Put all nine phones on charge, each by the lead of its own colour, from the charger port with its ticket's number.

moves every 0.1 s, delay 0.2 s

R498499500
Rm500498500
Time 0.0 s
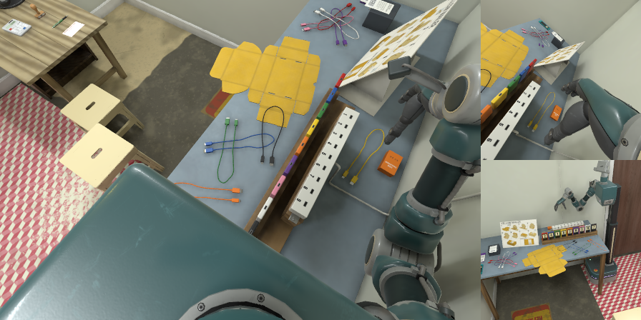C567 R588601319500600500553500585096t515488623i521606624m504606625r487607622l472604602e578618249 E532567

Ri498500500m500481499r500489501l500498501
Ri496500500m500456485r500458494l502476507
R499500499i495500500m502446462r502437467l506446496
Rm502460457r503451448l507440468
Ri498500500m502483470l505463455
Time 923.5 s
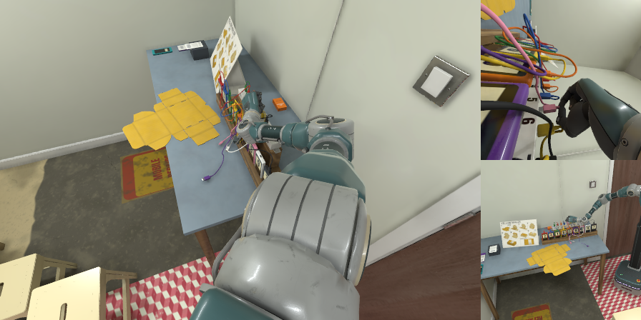C552 R521644442562533571441459570000t515541606i519549607m507545562r489543555l478542550e553592337 E435552

Rt505516490
hold
Ri503485489
R501502498497500496500t505514491i503486490
R501502497493500493500t505514492i503487491
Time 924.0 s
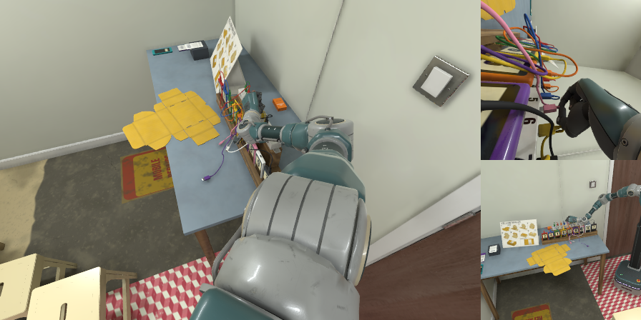C552 R521644442562533571441459570000t515542605i520549607m507545562r489543555l478542550e553592337 E435552

R501503496490500491500t505513492
R502503495489501490500
R502503495489501489500i503488491
R502502495489500490500t505512493
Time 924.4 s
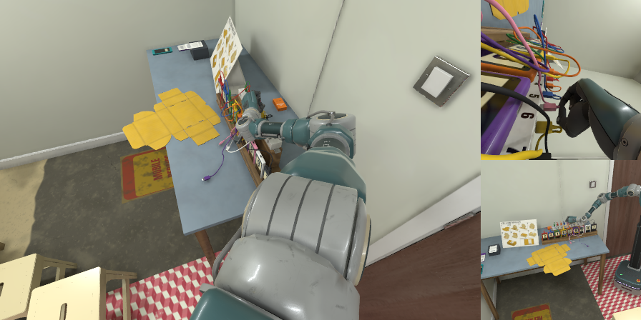C552 R521644442565534568438472574000t515542606i519549607m507545562r489543555l478542550e553590338 E435552

R501502496489500490500
R501503497490501490500i503488492
R500502498493500494500
R501502498497500498500
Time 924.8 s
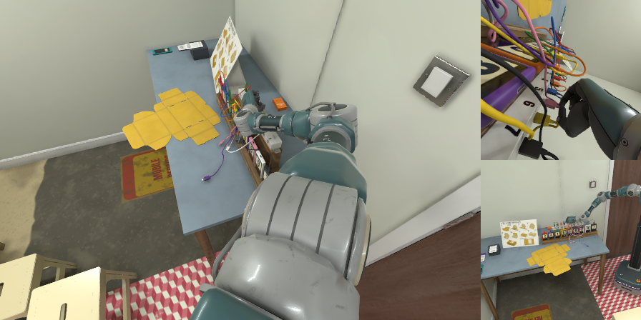C552 R522645441572533561436495577000t515541606i519549607m507545562r489543555l478542550e552585341 E435552

hold
hold
R501502498t505514491i503487490
R501503498t505516490i503485489
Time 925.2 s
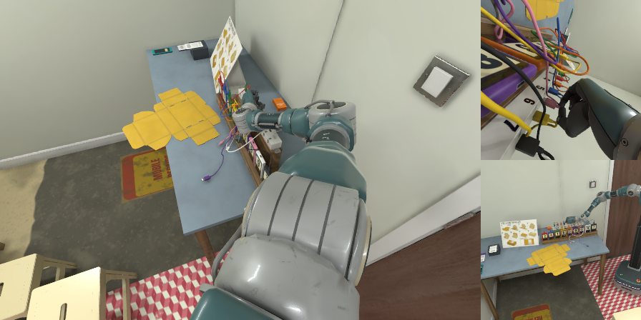C552 R522645441572534560436498577000t515541606i519549607m507545562r489543555l478542550e552585341 E435552

R501504498
R501505498
R501506498
R501507497
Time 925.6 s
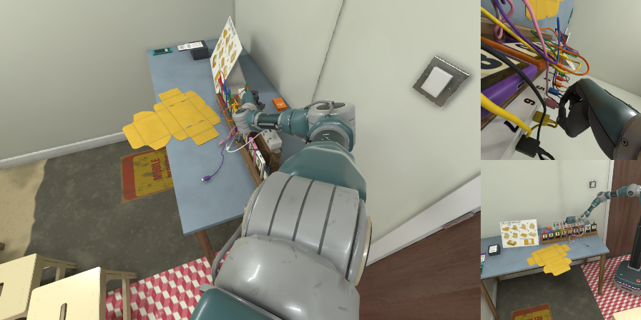C552 R522645441572533561436498577000t515542606i520549607m507545562r489543555l478542550e552585341 E435552

hold
hold
hold
Ri503485488
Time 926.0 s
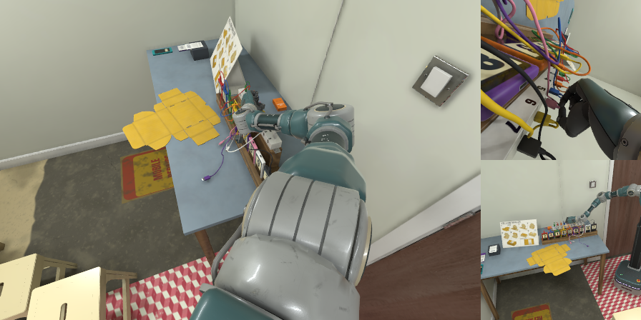C552 R522646441572534561436498577000t515543605i520549607m507545562r489543555l478542550e552586341 E435552

R501502497
R501498497
R500496497t505513492i503487490m500500501r500500501l501499501
R500496497t504504496i501497495m500499505r500499502l501498503
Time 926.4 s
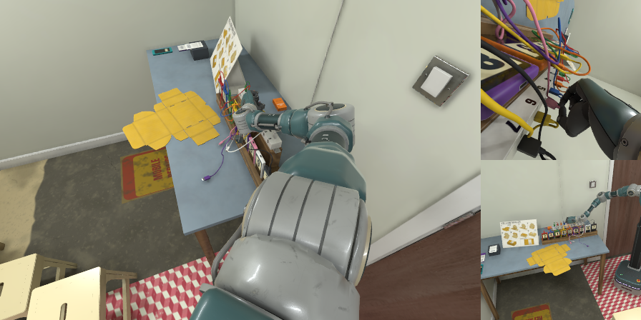C552 R522645441572534560436498577000t515543605i520549607m507545562r489543555l478542550e552586341 E435552

Rt503494501i499508500m500499506r501497506l501499505
Rt503490502i498512501m499500506r500498509l500498505
Rt503489503i498512502m499500506r500499507l500499503
Rt502493501m500500502r500500504l500500502
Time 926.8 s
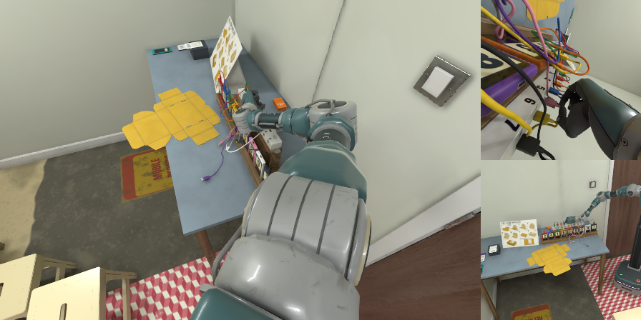C552 R522645440572534560436498577000t516540605i519554607m507544568r490541560l478541554e552584341 E435552

Rt500498500i499502500m500500502r500500502l501500502
Rt500501500i500499500m500500502
R501500498l500500502
R501503497m500500502
Rl500500501
